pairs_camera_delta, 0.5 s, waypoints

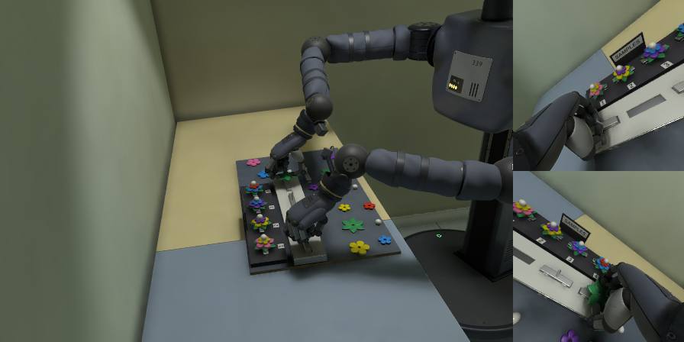R 86 23 1211, 10 90 43, -99 13 -4, 21, tips 16 22 107, 17 72 107, 6 44 73, -10 41 65, -22 39 59. L 112 161 980, 10 87 49, 98 -18 12, 0, tips 18 -37 106, 19 -53 108, 6 -43 68, -10 -42 60, -21 -40 55. Camera 667, -9 -87 -49

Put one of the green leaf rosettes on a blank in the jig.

R: position x=+2 y=+15 z=+9 grip=-1 thumb thumb_x=+0 thumb_y=+0 thumb_z=+0 index index_x=+0 index_y=-1 index_z=+0 middle middle_x=+0 middle_y=+0 middle_z=-1 little little_x=+0 little_y=+0 little_z=+0 | L: position x=+0 y=+2 z=+0 rotation rx=+0.0 ry=+0.1 rz=-0.1 thumb thumb_x=+0 thumb_y=-3 thumb_z=-1 index index_x=+0 index_y=+2 index_z=-1 middle middle_x=+0 middle_y=+0 middle_z=+0 ring ring_x=+0 ring_y=+0 ring_z=+0 little little_x=+0 little_y=+0 little_z=+0
